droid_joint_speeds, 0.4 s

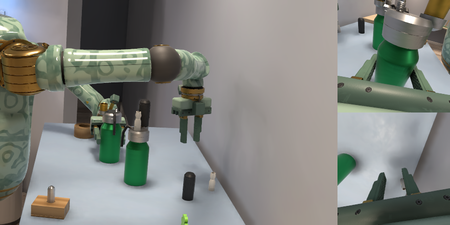R joints 105 32 -107 74 -113 99 -75, 580 -236 984, 0 -7 -100, 100 -8 1, 36. L joints 85 21 -119 71 -13 72 -144, 439 -24 930, -41 -89 -19, -91 41 0, 66. Torso joints 330. Base. Camera -435 -1422 1457, 60 76 -25, 80 -60 9

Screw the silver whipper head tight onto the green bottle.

[0.00, 0.41, -0.21, 0.07, 0.06, -0.42, -1.98, 0.68, 0.00, 0.00, 0.00, 0.00, 0.00, 0.00, 0.00, 0.50, 0.000, 0.000, 0.000, 0.000]
